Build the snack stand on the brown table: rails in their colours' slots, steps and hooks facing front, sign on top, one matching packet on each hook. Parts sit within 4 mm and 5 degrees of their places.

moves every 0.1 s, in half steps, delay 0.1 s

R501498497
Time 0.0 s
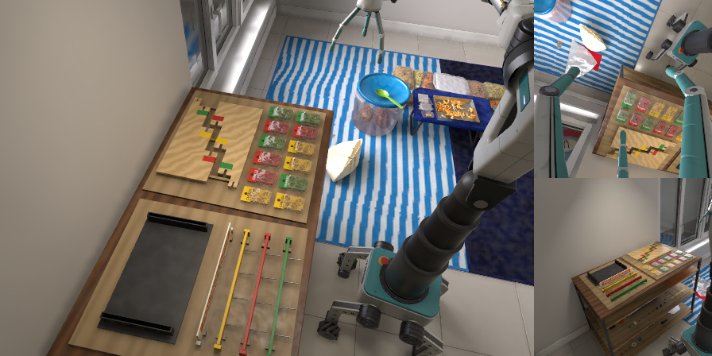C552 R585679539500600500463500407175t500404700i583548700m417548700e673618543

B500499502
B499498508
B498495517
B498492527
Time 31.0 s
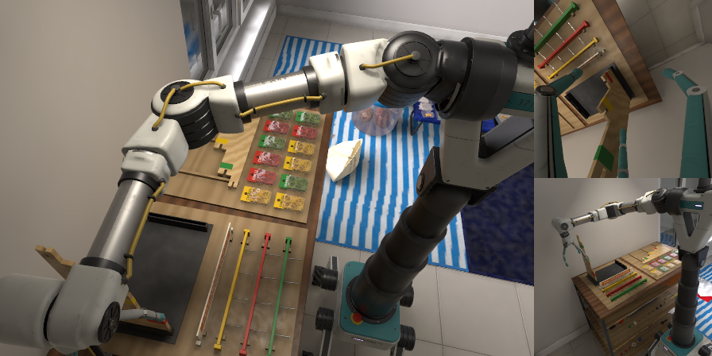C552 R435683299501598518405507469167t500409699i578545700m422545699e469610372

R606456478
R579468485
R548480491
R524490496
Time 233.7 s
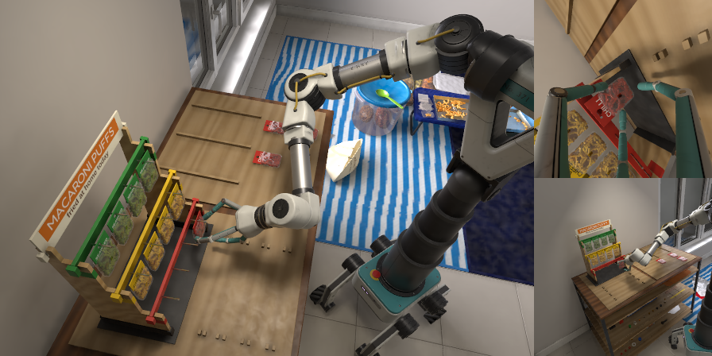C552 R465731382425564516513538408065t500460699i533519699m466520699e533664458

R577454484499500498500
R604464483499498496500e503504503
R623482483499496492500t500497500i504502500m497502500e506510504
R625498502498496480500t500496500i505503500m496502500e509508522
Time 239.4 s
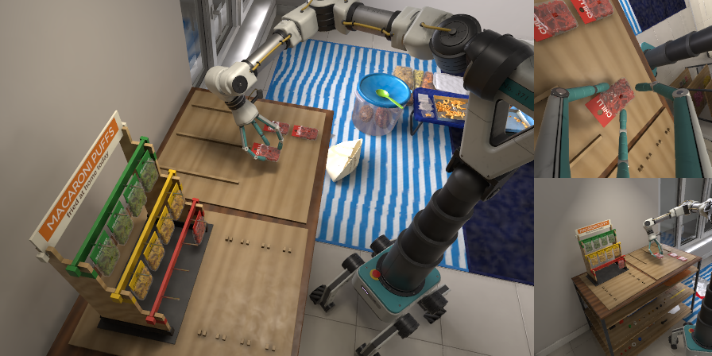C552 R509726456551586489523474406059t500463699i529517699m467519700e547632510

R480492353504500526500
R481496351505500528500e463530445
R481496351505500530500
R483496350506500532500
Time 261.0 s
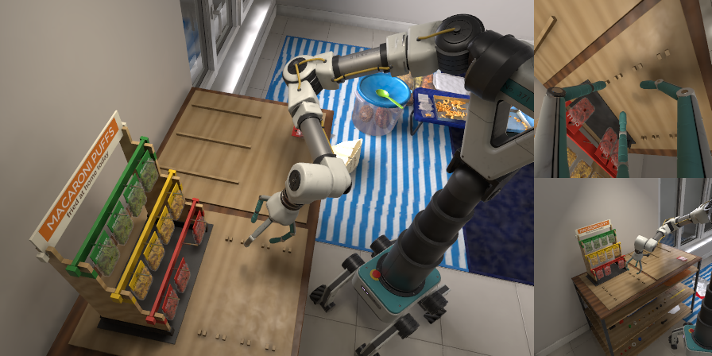C552 R502727381467594505530516406074t500456699i538522699m462522699e531658465

R550488648492502454500
R550490648492502456500
R548490648493500458500
R550492648493500458500
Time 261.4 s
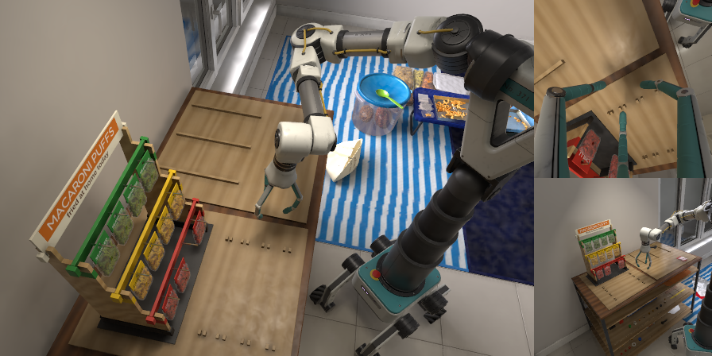C552 R511726404490600501531504405074t500456699i538522699m462522699e537648490

R549490646493500460500
R549490646494502462500
R549490646493502465500
R550492648493502465500
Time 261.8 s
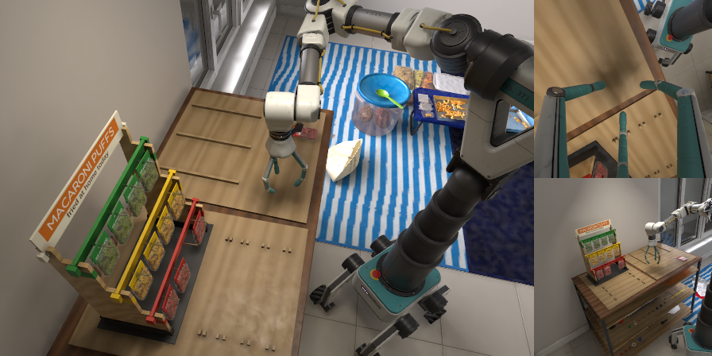C552 R520725427512599497531494405074t500456699i538522699m462522699e546634509

R550492648493500466500
R552494647494500468500
R552494647495500470500
R554494647495500472500e559432540
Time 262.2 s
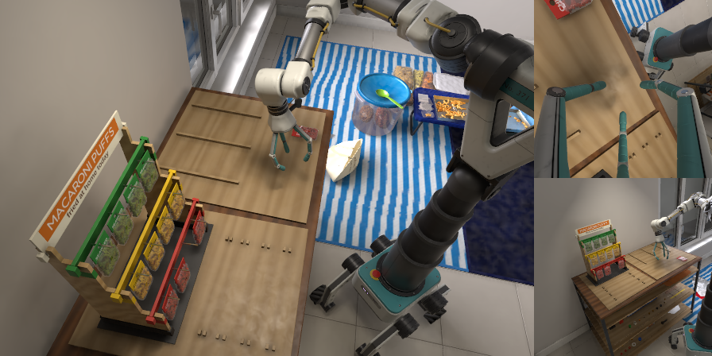C552 R528724450529595493529484405074t500456699i538522699m462522699e557619521

R552494647495500472500
R552494647496500474500
R554494647496500476500
R554496647497500478500
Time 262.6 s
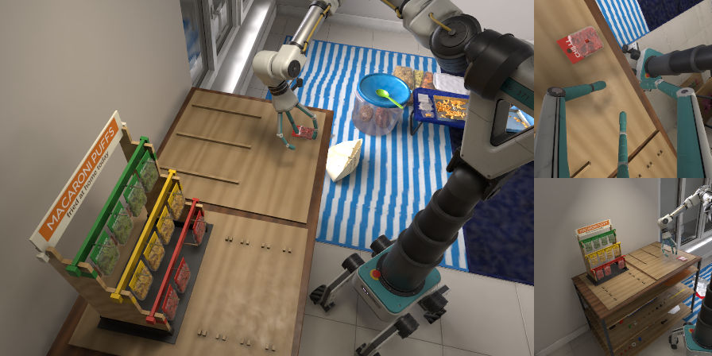C552 R537723473543590490526477406074t500456699i538522699m462522699e567609527

R554508640498500480500
R548524629496500482500
R540554605497500484500
R529576577
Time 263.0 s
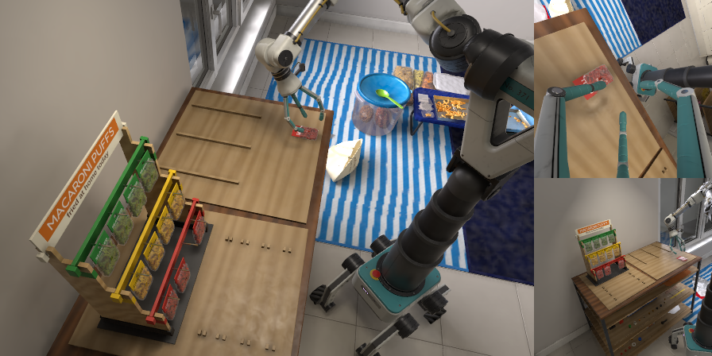C552 R545725495552584488523473407074t500456699i538522699m462522699e572602529

R519580546500500494500
R510570524
R505544509
hold
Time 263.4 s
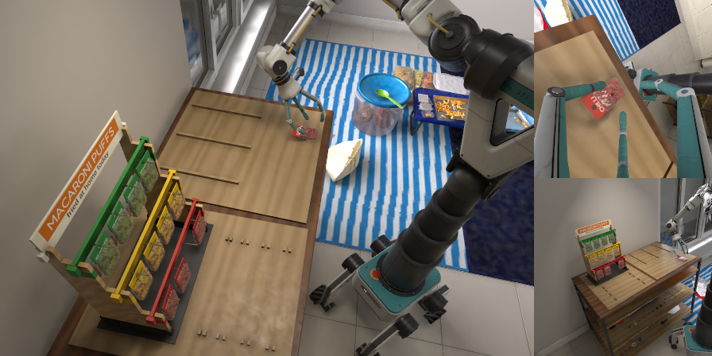C552 R548737503556582487521471407074t500456699i538522699m462522699e568607528

hold
hold
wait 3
R502510499
R499524498t500503500i498498500m502499500
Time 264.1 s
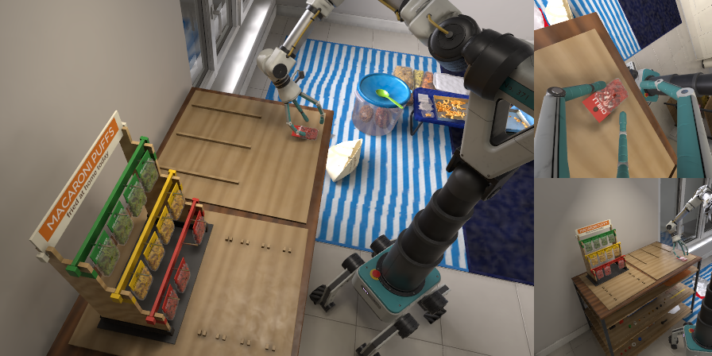C552 R548739503556582488521471407074t500456699i538522699m462522699e567609527

R500536500t500505500i496497500m504498500
R502538499
R502528499t500505500i496498500m504498500
R504516499500500500500t500505500i496498500m504498500
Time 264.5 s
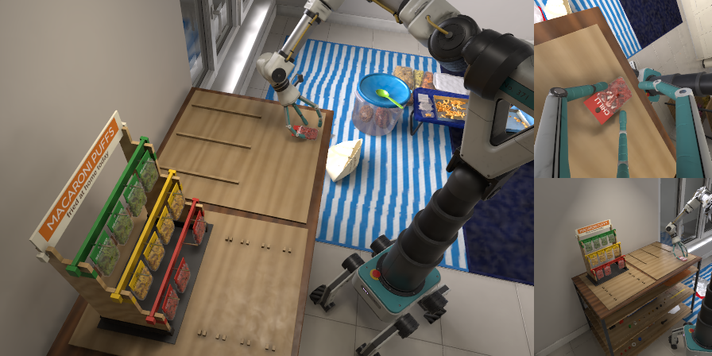C552 R548743503556582488521471407067t500461699i535520699m465520699e565612526

Ri496498500m504497500
Rt500502499
Ri498499499
Rm502497499
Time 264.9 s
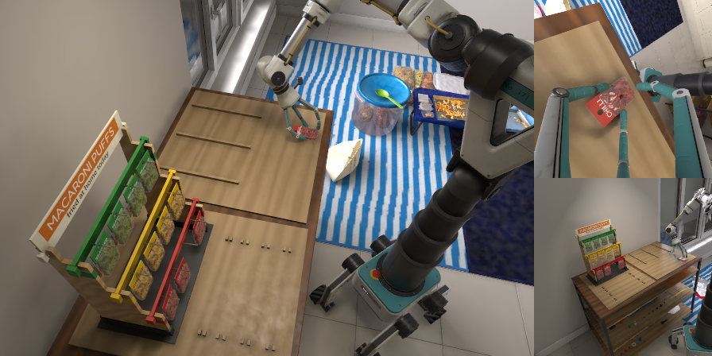C552 R548745503556582488521471407060t500463699i530517699m468520700e564613526

Rt500501500
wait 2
R504480499
R503460497
R500422494t500503500i499500500m502497500
R496394482501500502500
